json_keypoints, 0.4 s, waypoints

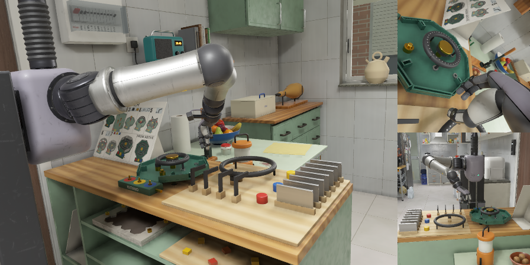R 500 -125 129, -2 -2 -100, 56 83 -3, 26, tips 13 20 104, 20 59 105, 5 58 105, -8 34 56. Base. Camera -287 -789 390, 74 65 -20, 65 -76 -8
{"arm": {"points": [502.5, -122.3, 249.4, 487.7, -143.6, 130.0, 513.2, -105.7, 128.9], "thumb": [12.9, 20.4, 104.4], "index": [19.9, 58.7, 105.2], "middle": [4.9, 58.5, 105.1], "ring": [-8.4, 33.6, 55.5]}, "base": [0.0, 0.0, 0.000]}

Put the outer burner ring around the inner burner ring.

{"arm": {"points": [502.2, -134.9, 248.7, 497.2, -170.1, 131.8, 502.8, -124.8, 127.0], "thumb": [12.8, 20.5, 104.5], "index": [19.1, 58.6, 105.2], "middle": [4.9, 58.4, 105.1], "ring": [-8.4, 33.5, 55.9]}, "base": [-0.1, 0.2, 0.000]}
